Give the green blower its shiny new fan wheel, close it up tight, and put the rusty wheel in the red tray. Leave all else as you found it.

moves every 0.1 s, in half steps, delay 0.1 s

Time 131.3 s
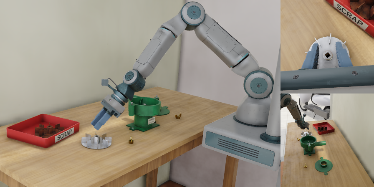C516 R466630584439575476463500593032e555521629

R502500500
hold
R500504502
R500518502500504500500
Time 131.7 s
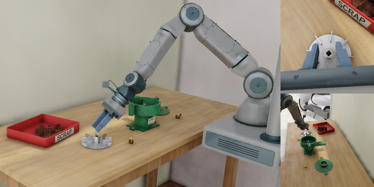C516 R466630584439575475463500593032e554523631

R501532504500508500500
R503538503
R502534500
R502530500
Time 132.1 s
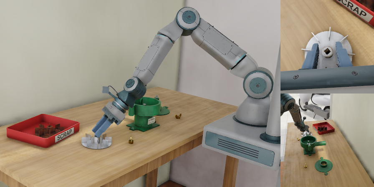C516 R467636585438575478466500594032e551527633

R500528500
R500518500
R500508500
hold
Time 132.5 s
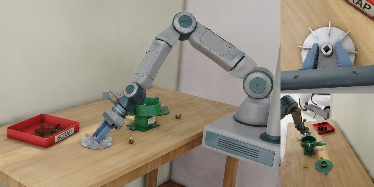C516 R467641585438575478466500594032e549532636

R500498500500500500467
hold
hold
hold
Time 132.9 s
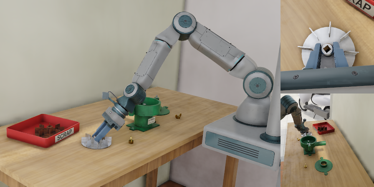C516 R467641585438575478466500594023e549532636

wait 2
R500488500
R501472502
R508438508
R516410518500502500500
R529398534
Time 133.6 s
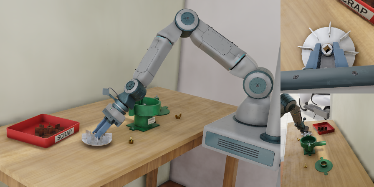C516 R467635586438575478466500594023e552527634

R541404550500502500500
R554418565500504498500
R560430573
R564444580500502500500
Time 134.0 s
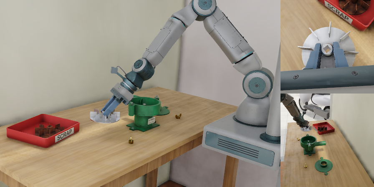C516 R473618593438575479468500595023e568509633

R569454586500502500500
R572462590500502500500
R573470588500504500500
R574480591
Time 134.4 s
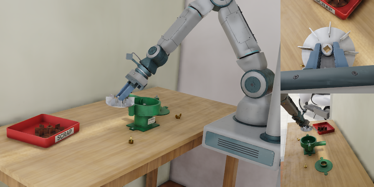C516 R489606612437575480470500595023e586500641

R575488593500502500500
R576500591500502500500
R571514588500504500500
R558532572
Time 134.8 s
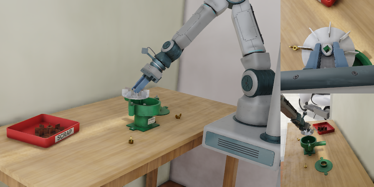C516 R504603630437575482472500596023e604498651

R541542551
R520532526
R508514510
hold
